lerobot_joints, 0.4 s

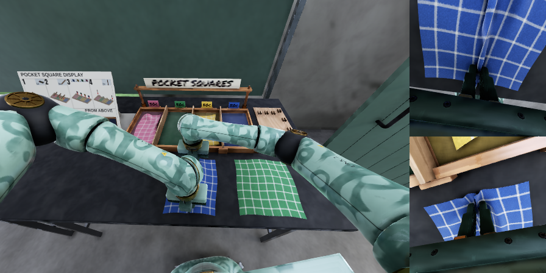R joints 74 11 -80 84 99 -112 118, 490 -15 814, 2 -1 -100, -20 -98 0, 8. L joints 102 8 -120 118 98 -74 119, 328 17 813, 0 0 -100, -23 -97 0, 8. Torso joints 281. Base. Head -8 47. Camera 168 -11 1316, 68 -9 -73, -14 -99 0
{"right_j1.pos": 73.6, "right_j2.pos": 11.4, "right_j3.pos": -79.9, "right_j4.pos": 83.9, "right_j5.pos": 99.4, "right_j6.pos": -111.7, "right_j7.pos": 118.0, "right_grip.pos": 7, "left_j1.pos": 102.4, "left_j2.pos": 8.4, "left_j3.pos": -120.1, "left_j4.pos": 117.6, "left_j5.pos": 98.1, "left_j6.pos": -73.8, "left_j7.pos": 119.2, "left_grip.pos": 8, "t1.pos": 281.2, "forward.pos": 0.0, "left.pos": 0.0, "turn_left.pos": 0.0, "pan.pos": -8.0, "tilt.pos": 47.0}

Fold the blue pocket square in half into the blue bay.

{"right_j1.pos": 75.9, "right_j2.pos": 11.9, "right_j3.pos": -79.9, "right_j4.pos": 85.5, "right_j5.pos": 102.7, "right_j6.pos": -113.7, "right_j7.pos": 120.2, "right_grip.pos": 0, "left_j1.pos": 105.1, "left_j2.pos": 9.0, "left_j3.pos": -118.8, "left_j4.pos": 119.3, "left_j5.pos": 101.0, "left_j6.pos": -74.4, "left_j7.pos": 119.1, "left_grip.pos": 7, "t1.pos": 281.2, "forward.pos": 0.2, "left.pos": -0.1, "turn_left.pos": 0.0, "pan.pos": -8.1, "tilt.pos": 46.9}
